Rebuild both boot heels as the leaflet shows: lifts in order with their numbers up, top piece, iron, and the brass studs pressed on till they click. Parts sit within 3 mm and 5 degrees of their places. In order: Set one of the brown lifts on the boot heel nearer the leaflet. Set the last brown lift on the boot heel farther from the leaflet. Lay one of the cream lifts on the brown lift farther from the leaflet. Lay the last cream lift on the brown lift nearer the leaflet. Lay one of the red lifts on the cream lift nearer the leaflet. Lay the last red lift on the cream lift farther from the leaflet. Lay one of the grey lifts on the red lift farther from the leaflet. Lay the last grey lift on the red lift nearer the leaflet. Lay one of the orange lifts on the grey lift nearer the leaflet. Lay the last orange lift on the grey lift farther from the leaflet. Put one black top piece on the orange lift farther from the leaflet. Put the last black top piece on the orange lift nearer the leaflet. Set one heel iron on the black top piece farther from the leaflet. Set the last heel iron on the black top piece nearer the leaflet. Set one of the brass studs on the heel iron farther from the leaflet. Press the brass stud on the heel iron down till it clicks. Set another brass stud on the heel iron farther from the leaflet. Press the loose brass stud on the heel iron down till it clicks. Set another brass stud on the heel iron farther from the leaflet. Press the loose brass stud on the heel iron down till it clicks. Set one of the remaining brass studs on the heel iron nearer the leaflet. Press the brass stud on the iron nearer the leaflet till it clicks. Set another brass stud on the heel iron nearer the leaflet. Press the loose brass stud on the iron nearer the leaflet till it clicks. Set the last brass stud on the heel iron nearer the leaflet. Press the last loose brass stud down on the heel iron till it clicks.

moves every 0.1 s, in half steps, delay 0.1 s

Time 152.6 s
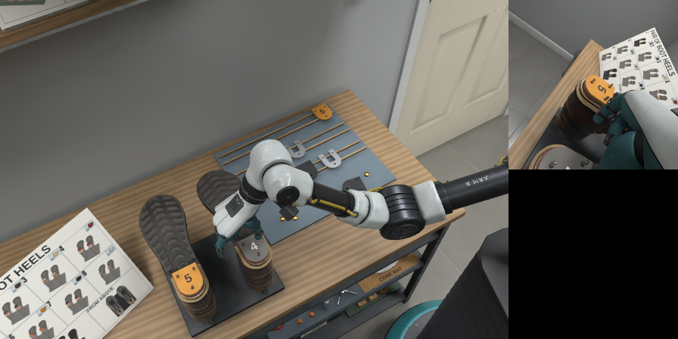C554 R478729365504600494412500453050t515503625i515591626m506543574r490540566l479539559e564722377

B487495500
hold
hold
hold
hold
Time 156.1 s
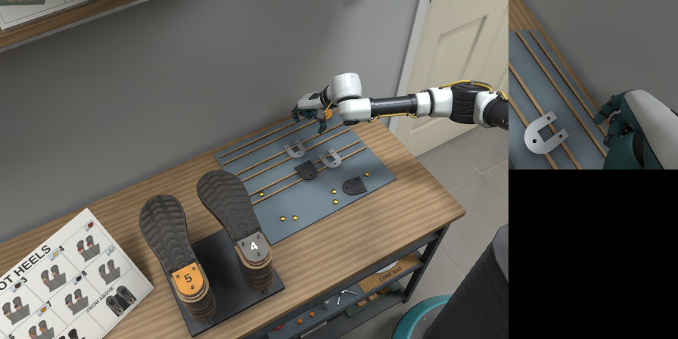C554 R523773489499600498422500562046t514505622i515588623m506543575r490540566l479539559e623726459

R550542603502538499500
R549532593504538499500
R544518573503534497500
R534506549501526498500
R521498525502516499500
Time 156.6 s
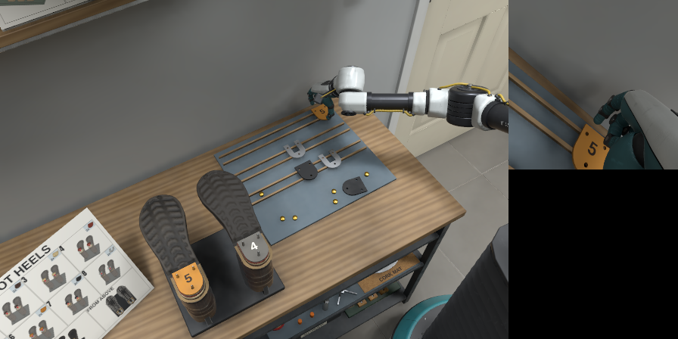C554 R534784515500600500446500584046t514505622i515588623m506543575r490540566l479539559e621728458

R511496510
hold
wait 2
R503496497
hold
R501504498
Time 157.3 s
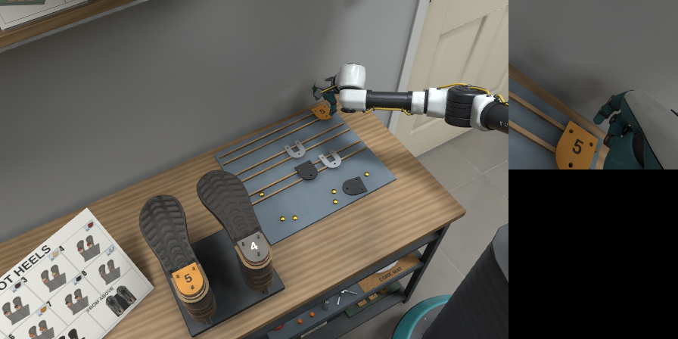C554 R537784519500600500452500587046t514505622i515588623m506543575r490540566l479539559e621728458

R501520496498500501500
R500530494
R501528496
R501520496
R503514495
